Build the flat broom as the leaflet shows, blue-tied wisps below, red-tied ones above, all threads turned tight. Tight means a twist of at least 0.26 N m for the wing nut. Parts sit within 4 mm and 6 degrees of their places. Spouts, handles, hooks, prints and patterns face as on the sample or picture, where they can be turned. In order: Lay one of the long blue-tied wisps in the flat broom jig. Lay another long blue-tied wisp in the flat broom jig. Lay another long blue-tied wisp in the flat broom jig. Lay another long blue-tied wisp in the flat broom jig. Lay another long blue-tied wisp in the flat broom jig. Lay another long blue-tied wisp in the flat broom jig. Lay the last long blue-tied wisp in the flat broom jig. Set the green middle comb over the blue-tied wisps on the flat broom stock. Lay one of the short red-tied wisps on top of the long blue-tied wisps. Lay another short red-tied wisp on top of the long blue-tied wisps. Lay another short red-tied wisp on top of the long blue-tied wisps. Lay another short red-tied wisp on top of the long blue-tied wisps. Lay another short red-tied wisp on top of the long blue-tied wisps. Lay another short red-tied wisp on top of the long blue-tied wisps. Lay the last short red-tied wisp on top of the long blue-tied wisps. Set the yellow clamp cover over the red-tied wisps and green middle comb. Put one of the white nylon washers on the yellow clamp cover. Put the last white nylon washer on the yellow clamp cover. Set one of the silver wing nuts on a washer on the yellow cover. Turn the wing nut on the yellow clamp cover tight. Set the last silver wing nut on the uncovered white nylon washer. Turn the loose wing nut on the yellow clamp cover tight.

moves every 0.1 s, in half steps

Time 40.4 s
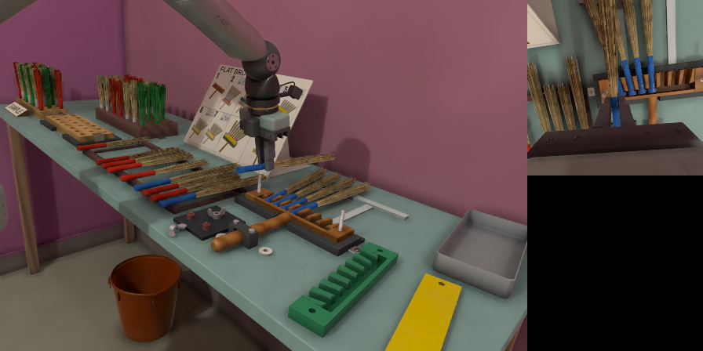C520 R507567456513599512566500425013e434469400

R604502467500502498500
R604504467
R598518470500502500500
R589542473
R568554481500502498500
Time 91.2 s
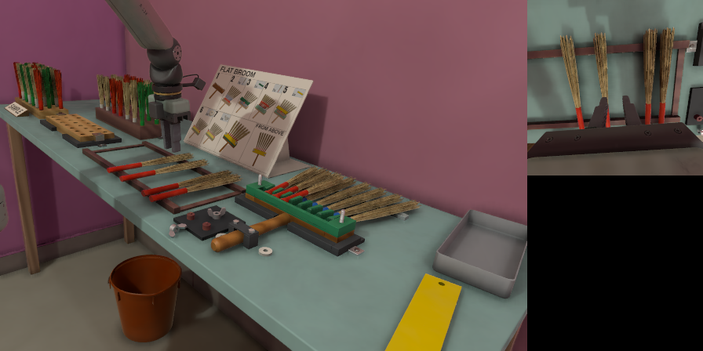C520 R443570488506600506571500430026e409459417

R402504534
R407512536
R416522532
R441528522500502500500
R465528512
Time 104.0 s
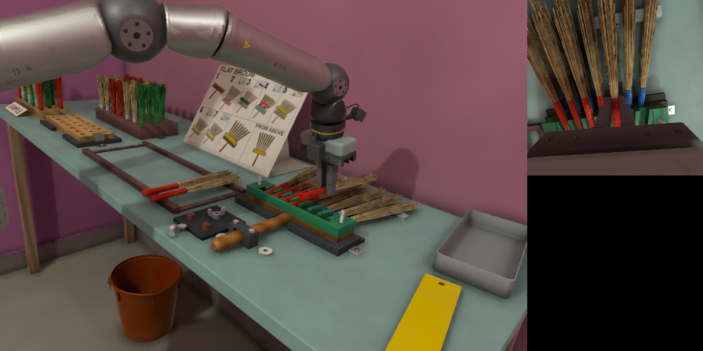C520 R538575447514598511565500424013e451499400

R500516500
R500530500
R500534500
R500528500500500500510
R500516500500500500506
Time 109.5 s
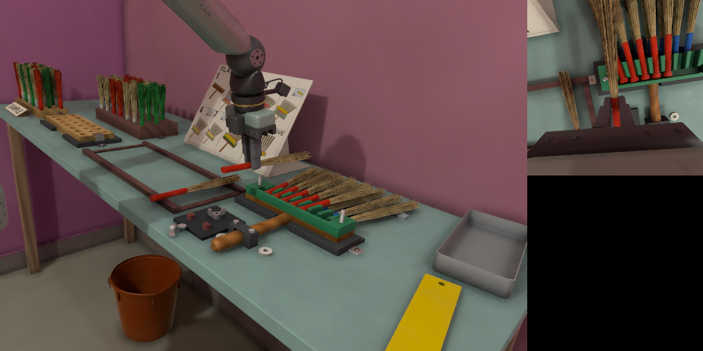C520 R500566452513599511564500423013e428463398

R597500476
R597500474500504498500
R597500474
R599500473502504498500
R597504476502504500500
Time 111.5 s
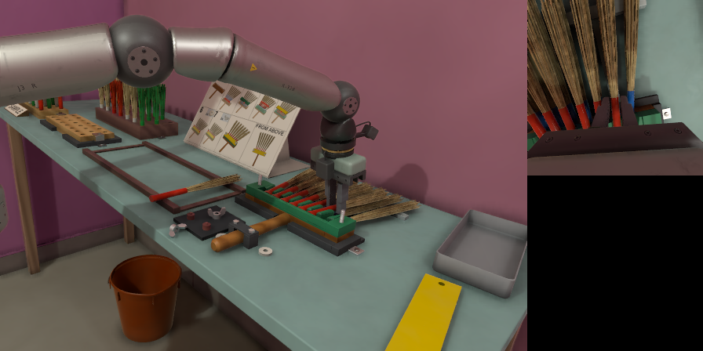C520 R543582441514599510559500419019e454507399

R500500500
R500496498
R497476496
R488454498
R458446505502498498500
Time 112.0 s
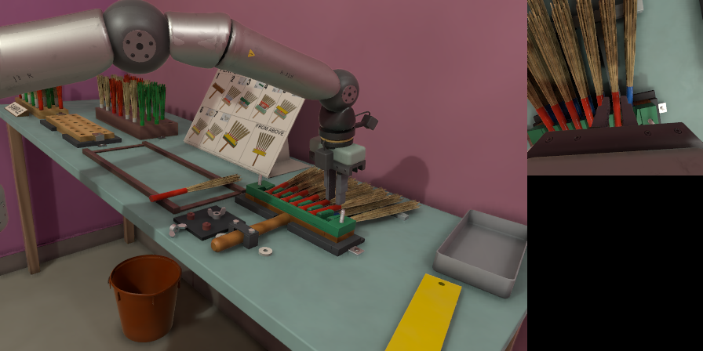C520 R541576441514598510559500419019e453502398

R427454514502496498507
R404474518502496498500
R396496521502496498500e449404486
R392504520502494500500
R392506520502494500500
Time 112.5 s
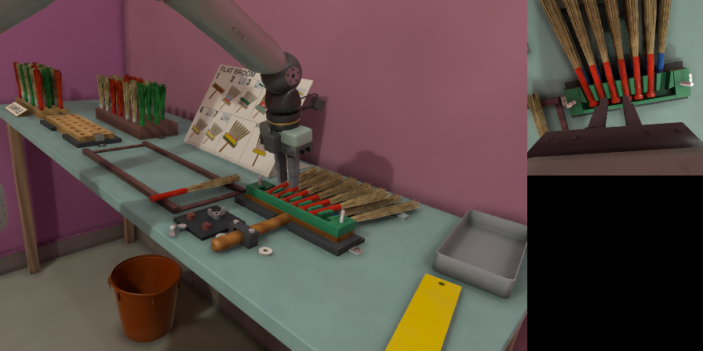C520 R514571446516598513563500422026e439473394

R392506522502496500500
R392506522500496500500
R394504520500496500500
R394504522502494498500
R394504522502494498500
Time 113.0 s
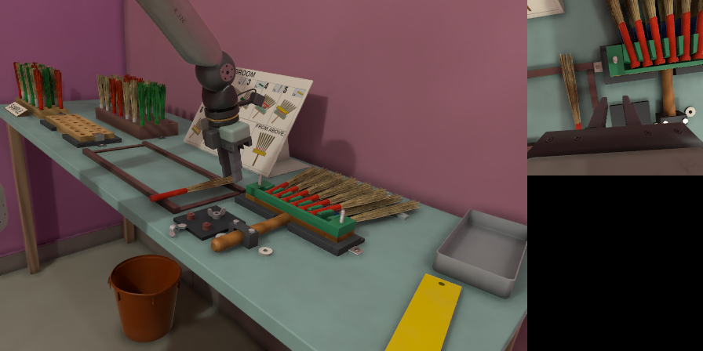C520 R483573452518597515566500425026e423458396

R394506520502496500500
R398508519502496500500
R404508520502496500500
R424514517502496500500
R451518508
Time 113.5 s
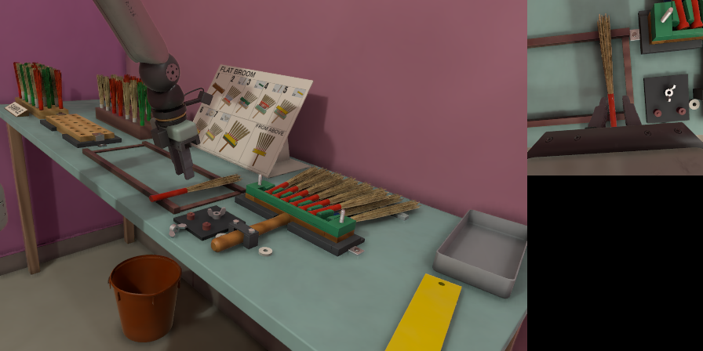C520 R459576457519597518569500427026e410451400

R478512504500498500500
hold
R500502500
hold
R500502500
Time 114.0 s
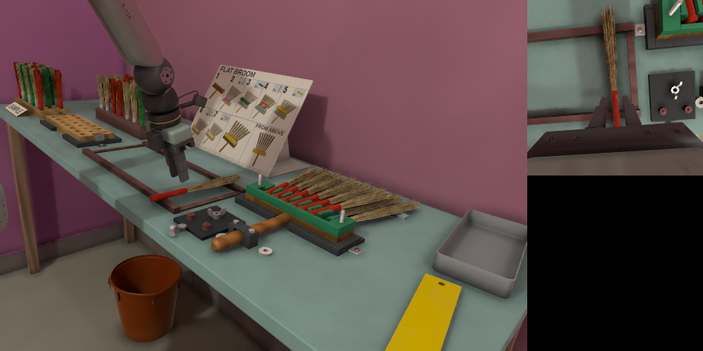C520 R457577457519597518569500428026e409451402

R500512502
R500526502
R503534504
R505534503
R505528505
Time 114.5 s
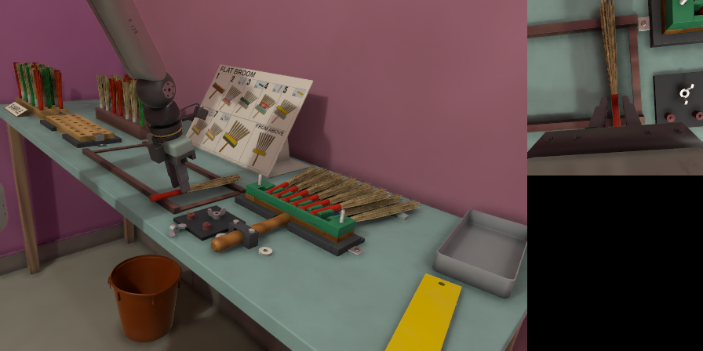C520 R458584458518597518569500428026e412454405

R503524504
R502514502
hold
hold
R500498500500500500475
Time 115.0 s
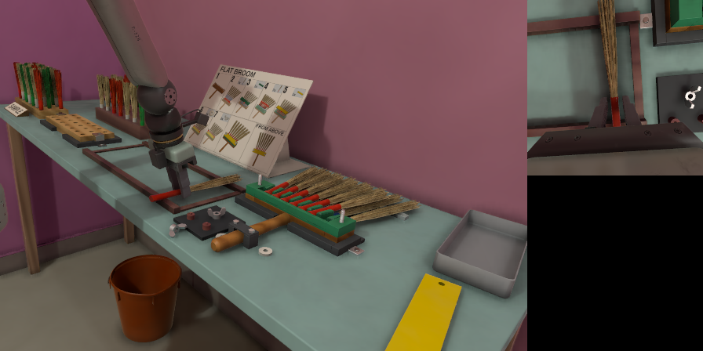C520 R458587458518597518569500428023e414456407

hold
hold
hold
R500496500
R500476500
R504450497500502500500
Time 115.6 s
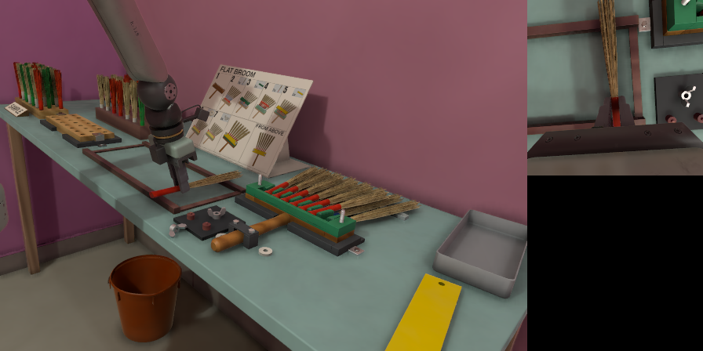C520 R458583458519597518569500428013e413455406

R521426492500504500500
R545416489500506500500
R572432482500506500500
R591458477500506500500
R603482475500506500500
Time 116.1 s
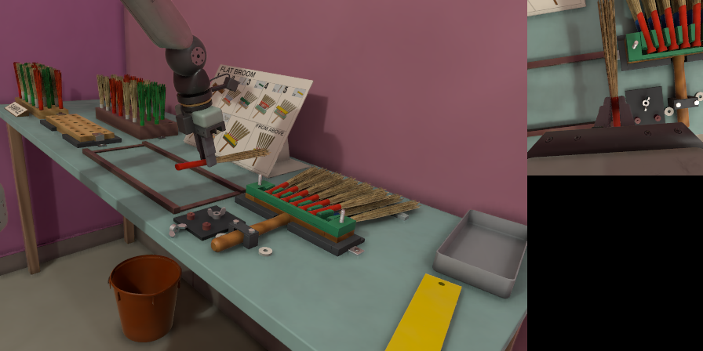C520 R476566454519597517565500424013e413451396

R607496474500506500500
R607502472500506500500
R607500472500506498500
R607500472500506498500
R607500472500506500500
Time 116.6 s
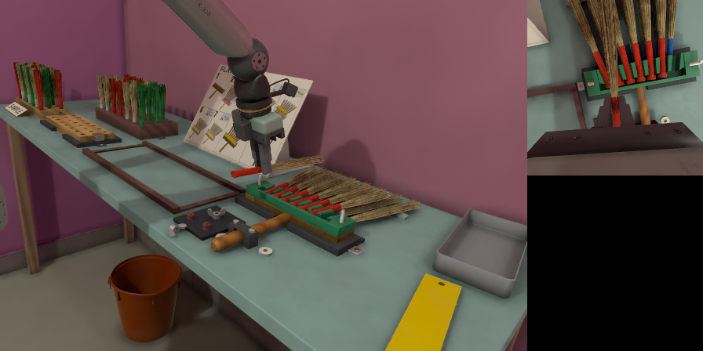C520 R506566446520597515561500421013e428461393

R607500472502506500500
R607500472502506498500
R607500474500506498500
R607504474500506498500
R601518475500506498500
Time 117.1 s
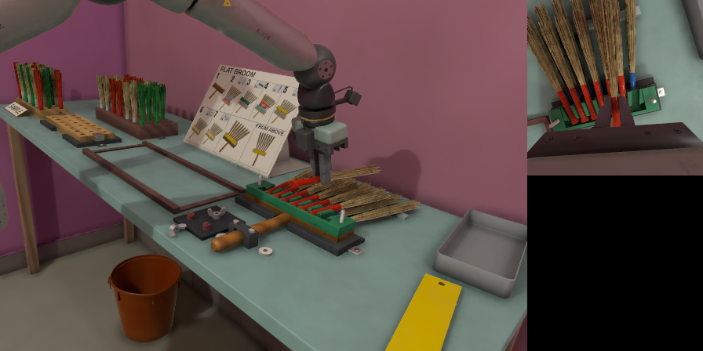C520 R536567439521597514556500417013e444480392

R591532477500508498500
R566538483
R535536492502504498500
R514520498
hold
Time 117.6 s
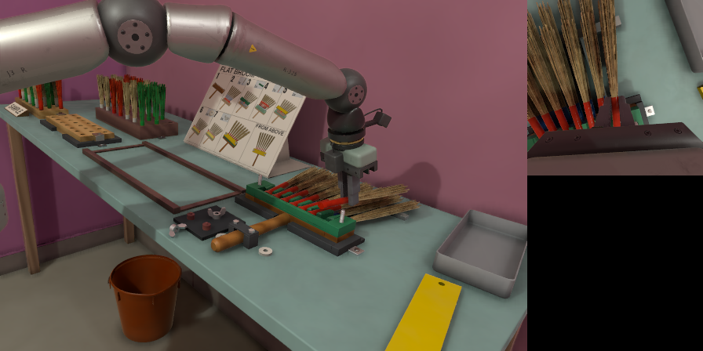C520 R548575436522597514553500415013e453499394

R500500500
hold
R500502500
R500514500
R502530500
R502534500
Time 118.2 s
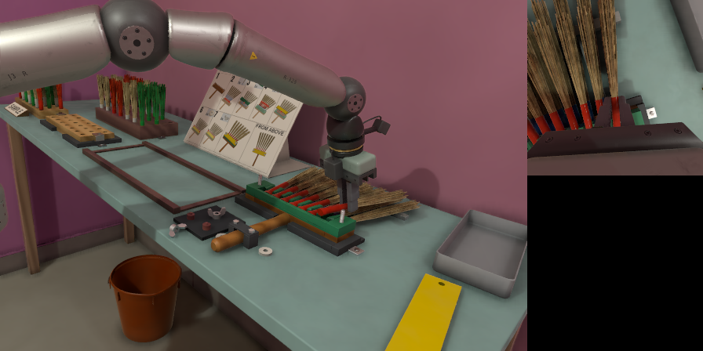C520 R548579436522597514553500415013e454501394

R500528500500500500510
R498516500500500500506
R500502500
R495476497
R492454489
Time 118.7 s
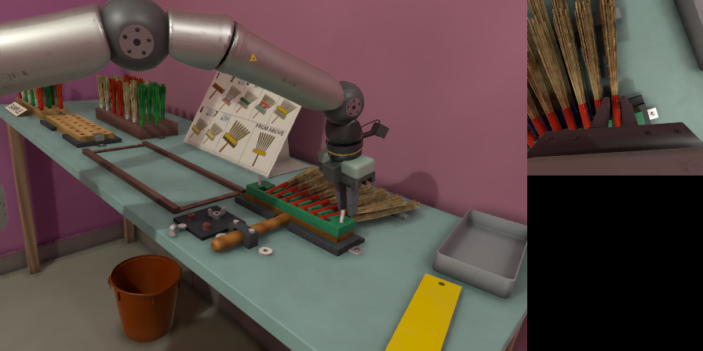C520 R547579435522597514553500415019e454501394

R496438464500494498500
R502438437502486498540
R506460414504484497540
R510490399504486497540
R511504395502486498520
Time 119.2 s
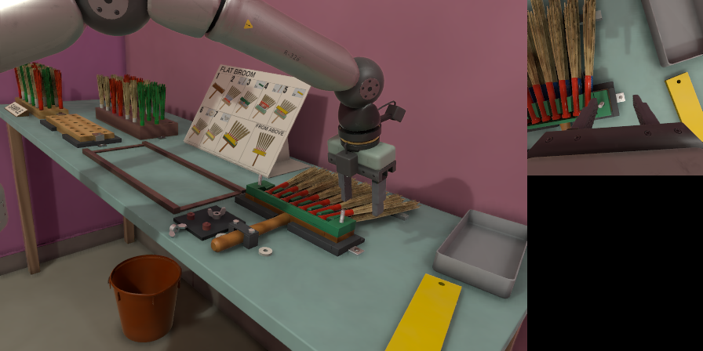C520 R549569413523596519563500422072e452489380

R509504393502486498500
R509504395504486497500
R509506393504486497500
R511506393504486497500
R511504395503486495500
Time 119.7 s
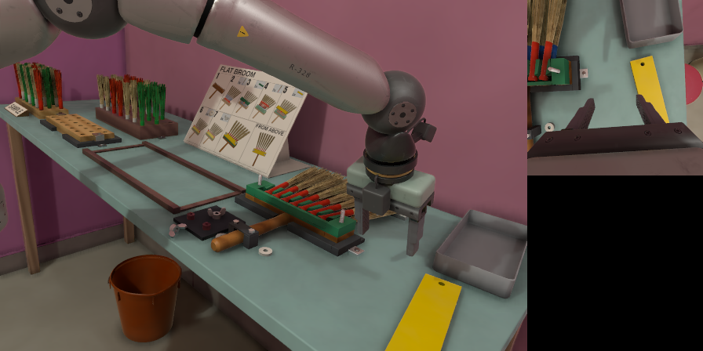C520 R552570384523594525573500432072e452490360

R509504393502486498500
R509506395502486498500
R509514397504486497500
R507522406504486497500
R505528432502490498500
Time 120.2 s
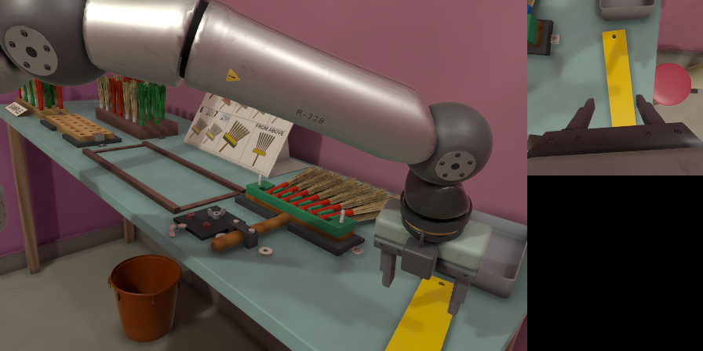C520 R554574356521593530581500442072e453500345

R504530461502494498500
R503520483
R501506494
hold
R500500500
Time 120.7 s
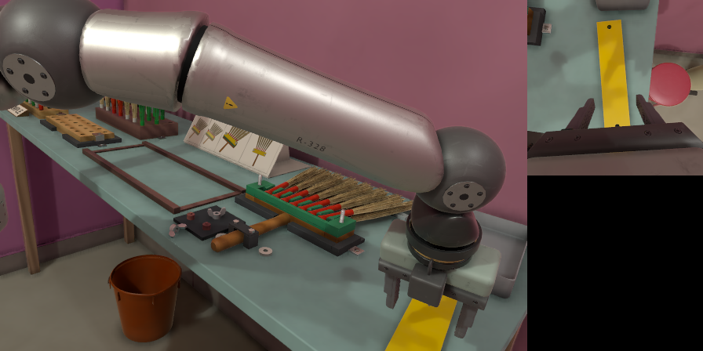C520 R555577353522593531583500444072e454505342

R500502502498500502496
R504504512495500505500
R510510521491500506500
R513522528489500508500
R513534528487500508500
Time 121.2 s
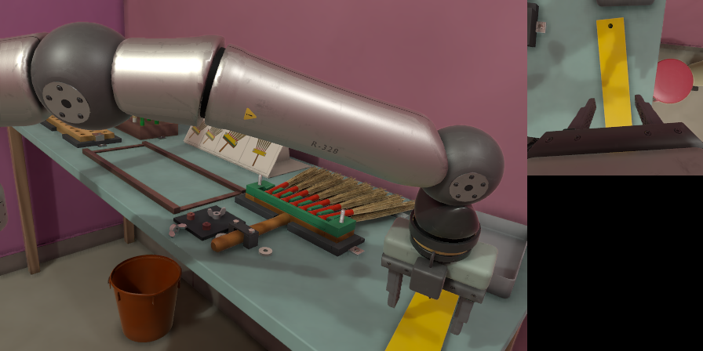C520 R557581357516596524583500444068e457511349

R510542521491500506500
R503540508
R500534498
R500526500500500500493
R502516500
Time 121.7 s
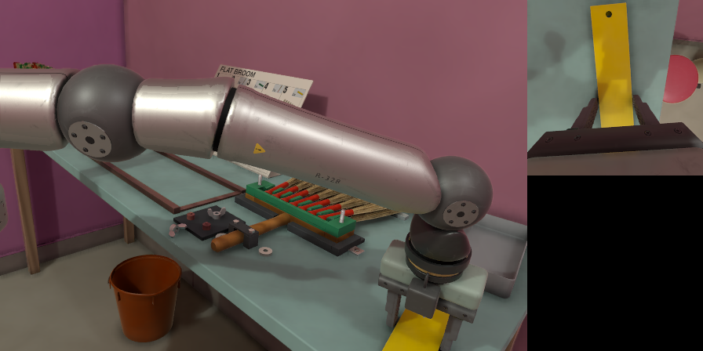C520 R557590359515597521583500444061e459520353

R504506499
hold
hold
hold
R502498498500500500460
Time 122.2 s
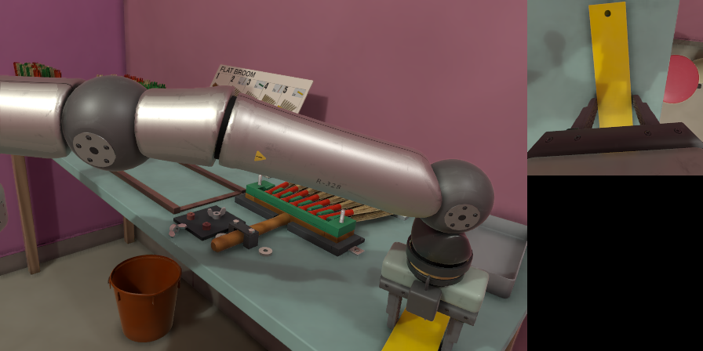C520 R558590359515597521583500444061e460523354

R500498498500500500460
R500500500500500500460
R500500500500500500490
R502486502500500498490
R500462500499500496490
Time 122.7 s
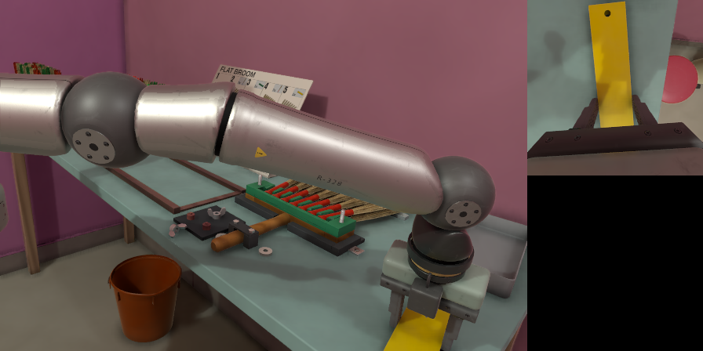C520 R558588359515596521583499444057e460522354

R497440507499492496500
R491430522500478500500
R487440533500470502500
R487460531500474502500
R488474526500480502500
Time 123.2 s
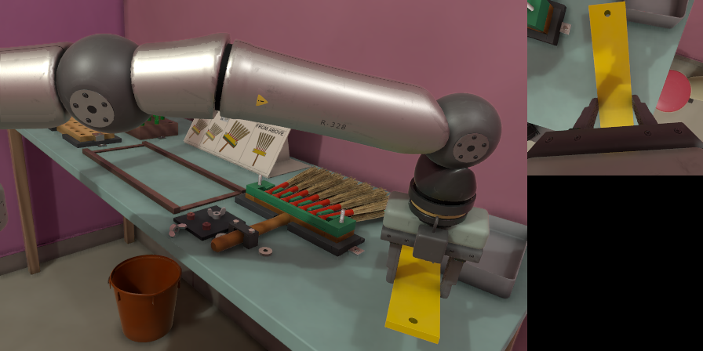C520 R555573365511597524592499462057e459513356

R488480528500480502500
R484480541500476502500
R476484563500470500500
R468488578500466500500
R467492581502464500500
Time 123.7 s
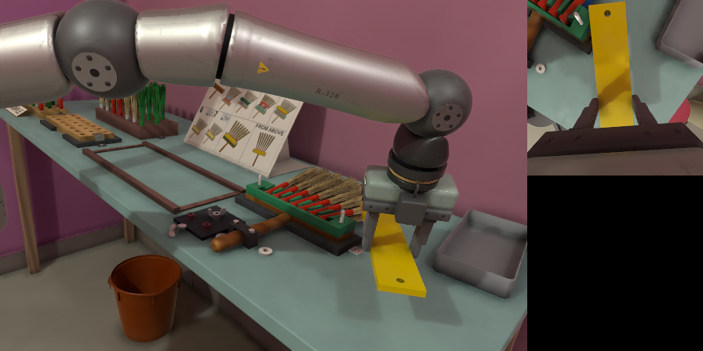C520 R549569381503597525599500489057e457505360

R467496584502462500500e495474517
R465496585500462500500
R465494585500464500500
R467496584500464500500
R467494584500462500500
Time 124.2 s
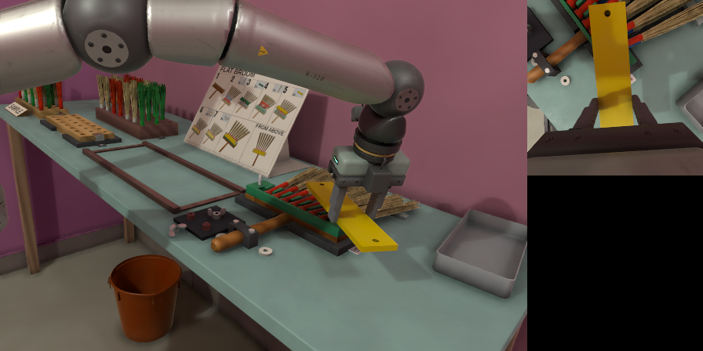C520 R539568405494597525597500525057e456499367

R467494582502462502500
R467496582502464502500
R467498582500464500500
R467496582500464500500
R469500580500464500500
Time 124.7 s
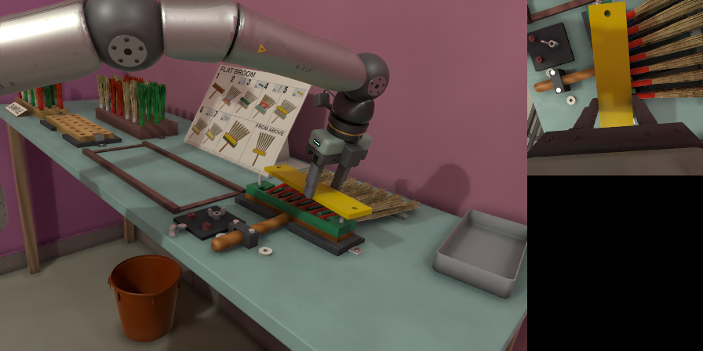C520 R530567428485597521582500558057e456499379

R473508567500468500500
R482514548500478500500
R490512526502488502500
R495506509
R498500500500498500500
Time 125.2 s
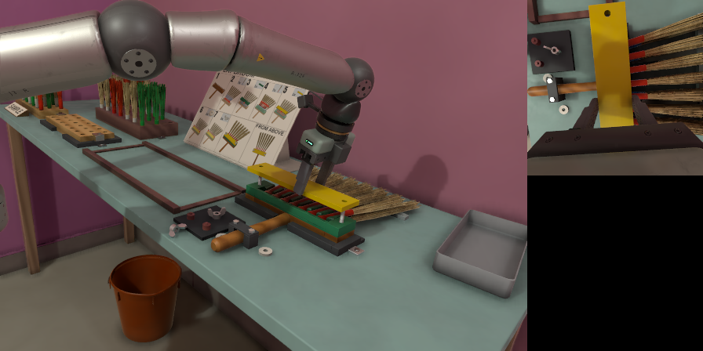C520 R526570437482596519572500569057e456503387

hold
hold
R500504500
R502510500
R500514500
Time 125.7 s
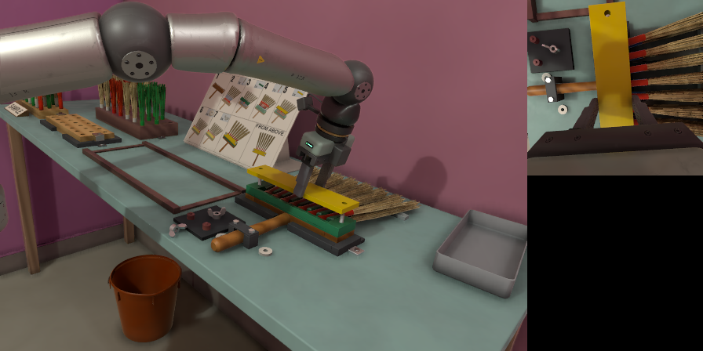C520 R526572437482597518572500570057e456504387

R500514500
R500516500
R500520500
R500522500
R500522500500500500526
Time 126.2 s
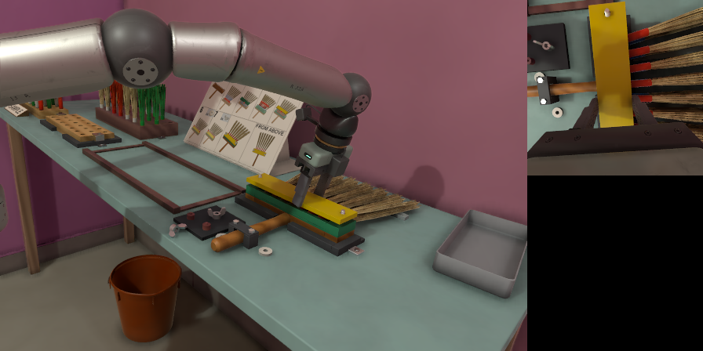C520 R526577437482597518572500570057e457506387

R500514500
hold
hold
R500496500
R500476500
R497456494500500498500
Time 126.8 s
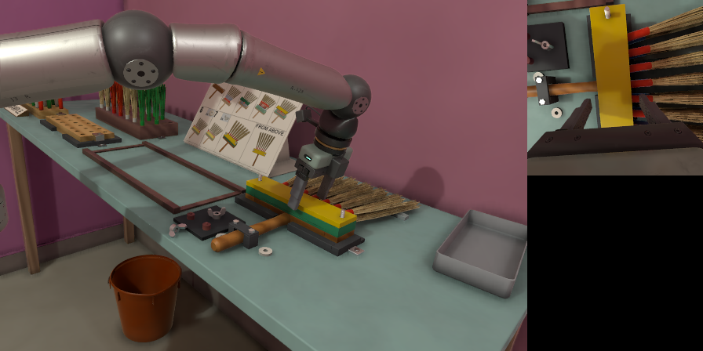C520 R526576437482597518572500570083e457505387

R479456471495498493500
R460468442488498490460
R449496423486498488460
R444524418486498486460
R442536418486498486485e461430448
